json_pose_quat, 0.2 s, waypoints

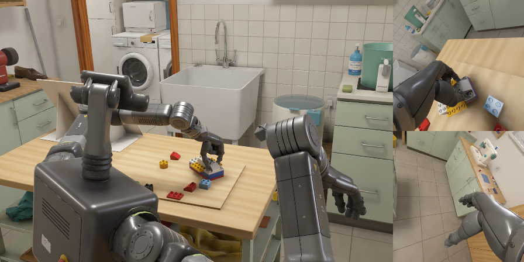R 328 -407 232, 0 0 -100, 98 -20 0, 96, tips 15 -12 123, 21 106 124, 4 106 125, -13 107 122, -28 104 102. L 576 180 61, 2 0 -100, -99 14 -2, 14, tips 15 -26 124, 15 -66 125, 7 -45 63, -10 -43 56, -22 -42 51. Base. Camera -296 -776 687, 60 71 -36, 76 -65 -3
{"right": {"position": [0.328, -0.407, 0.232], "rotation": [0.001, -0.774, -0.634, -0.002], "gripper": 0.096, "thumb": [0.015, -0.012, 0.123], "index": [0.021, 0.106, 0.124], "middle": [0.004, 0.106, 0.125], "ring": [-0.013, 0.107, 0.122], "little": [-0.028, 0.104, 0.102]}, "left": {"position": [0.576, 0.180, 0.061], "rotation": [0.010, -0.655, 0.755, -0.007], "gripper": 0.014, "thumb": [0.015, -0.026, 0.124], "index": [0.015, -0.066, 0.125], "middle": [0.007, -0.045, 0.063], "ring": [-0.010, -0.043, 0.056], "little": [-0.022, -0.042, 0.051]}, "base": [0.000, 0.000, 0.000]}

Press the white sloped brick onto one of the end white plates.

{"right": {"position": [0.330, -0.407, 0.232], "rotation": [0.002, -0.774, -0.634, -0.001]}, "left": {"position": [0.574, 0.180, 0.059], "rotation": [0.007, -0.654, 0.756, -0.001], "gripper": 0.000, "thumb": [0.015, -0.027, 0.124], "index": [0.014, -0.066, 0.125], "ring": [-0.011, -0.042, 0.056]}, "base": [0.000, 0.000, -0.001]}
